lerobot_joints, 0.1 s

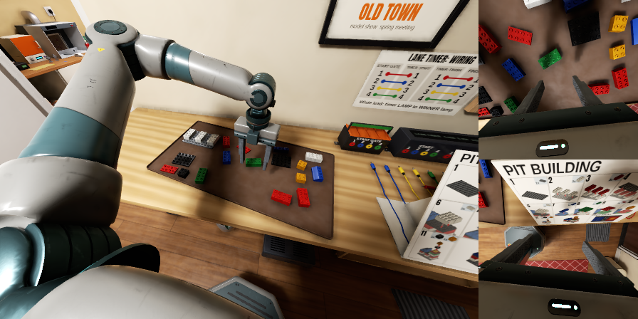R joints -6 118 23 118 -58 90 -144, 415 -437 253, 0 0 -100, 0 -100 0, 128. L joints 111 34 -109 119 102 -77 81, 515 139 75, 0 1 -100, 1 -100 -1, 74. Torso joints 652. Base. Head 23 46. Camera 129 31 499, 64 27 -72, 39 -92 0
{"right_j1.pos": -5.8, "right_j2.pos": 118.5, "right_j3.pos": 22.9, "right_j4.pos": 118.5, "right_j5.pos": -57.6, "right_j6.pos": 89.5, "right_j7.pos": -144.4, "right_grip.pos": 100, "left_j1.pos": 110.8, "left_j2.pos": 34.4, "left_j3.pos": -108.7, "left_j4.pos": 118.6, "left_j5.pos": 101.6, "left_j6.pos": -76.5, "left_j7.pos": 80.5, "left_grip.pos": 58, "t1.pos": 651.9, "forward.pos": 0.0, "left.pos": 0.0, "turn_left.pos": 0.0, "pan.pos": 23.1, "tilt.pos": 45.5}

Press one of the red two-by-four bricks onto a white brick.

{"right_j1.pos": -5.7, "right_j2.pos": 118.4, "right_j3.pos": 22.9, "right_j4.pos": 118.4, "right_j5.pos": -57.6, "right_j6.pos": 89.5, "right_j7.pos": -144.4, "right_grip.pos": 100, "left_j1.pos": 109.3, "left_j2.pos": 25.6, "left_j3.pos": -107.0, "left_j4.pos": 120.7, "left_j5.pos": 101.0, "left_j6.pos": -73.9, "left_j7.pos": 90.5, "left_grip.pos": 58, "t1.pos": 651.8, "forward.pos": 0.0, "left.pos": 0.0, "turn_left.pos": 0.0, "pan.pos": 23.0, "tilt.pos": 45.5}
